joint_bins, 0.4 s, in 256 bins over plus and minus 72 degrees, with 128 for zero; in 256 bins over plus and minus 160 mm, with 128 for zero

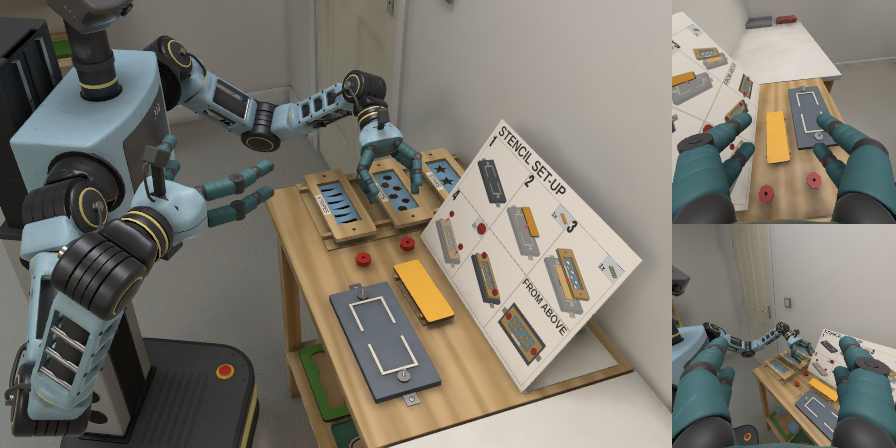R joints 20 61 41 109 -38 88 -113, 334 -307 471, 28 96 -7, 96 -29 -2, 112, tips 19 -66 131, 19 66 131, -19 66 131, -19 -66 131. L joints 36 22 -18 102 -107 76 -127, 553 47 191, 33 -82 -47, -94 -34 -8, 67, tips 19 42 131, 19 -41 131, -19 -41 131, -19 41 131. Torso joints 590. Base. Camera 552 -961 952, -8 76 -65, 99 11 0

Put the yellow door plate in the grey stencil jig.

128 128 128 128 128 128 128 255 128 128 128 128 128 128 128 128 128 128 128 128 137 114 112 99 112 117 132 153 128 128 128 128 128 128 128 128 128 128 128 128 128 128 128 128
